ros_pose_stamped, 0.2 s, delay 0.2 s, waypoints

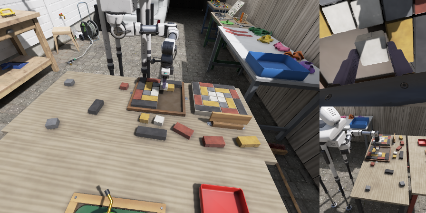R 543 356 883, 1 -1 -100, -100 1 -1, 49. Base. Camera 1328 365 1405, -74 -2 -68, -9 99 6
pose: {position: {x: 0.5432, y: 0.3565, z: 0.8833}, orientation: {x: 0.703, y: -0.711, z: 0.005, w: 0.001}}
gripper: {position: 0.0486}
base: {forward: 0.0000, left: 0.0000, turn_left: 0.000}

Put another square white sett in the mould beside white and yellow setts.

pose: {position: {x: 0.5411, y: 0.3558, z: 0.8610}, orientation: {x: 0.703, y: -0.711, z: 0.005, w: 0.001}}
gripper: {position: 0.0388}
base: {forward: -0.0006, left: 0.0003, turn_left: 0.000}
